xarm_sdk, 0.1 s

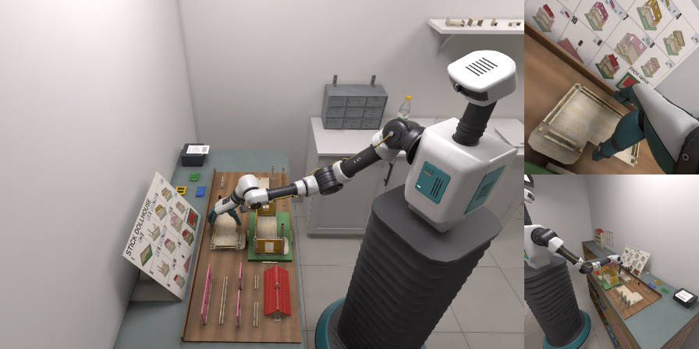R 530 -513 72, 0 0 -100, 88 -48 0, 96, tips 15 -12 123, 21 105 124, 4 106 126, -13 107 122, -28 104 102. Base. Camera 867 393 1119, -38 -67 -63, -87 49 0
arm.set_servo_cartesian([530.3, -512.5, 71.5, -179.9, -0.2, 61.4])
arm.set_gripper_position(850)
arm.move_thumb(14.9, -12.0, 123.0)
arm.move_index(21.2, 105.2, 124.4)
arm.move_middle(4.0, 106.5, 125.5)
arm.move_ring(-12.8, 107.1, 121.8)
arm.move_little(-28.4, 103.9, 102.4)
base.move(0.0, 0.0, 0.0)

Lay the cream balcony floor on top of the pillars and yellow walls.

arm.set_servo_cartesian([533.8, -516.9, 59.3, -180.1, -0.1, 61.3])
arm.move_thumb(15.7, -12.0, 123.7)
arm.move_index(21.2, 105.6, 124.5)
arm.move_middle(4.1, 106.7, 125.5)
arm.move_ring(-12.7, 106.4, 121.7)
arm.move_little(-28.3, 104.4, 102.8)
base.move(0.0, 0.2, 0.0)
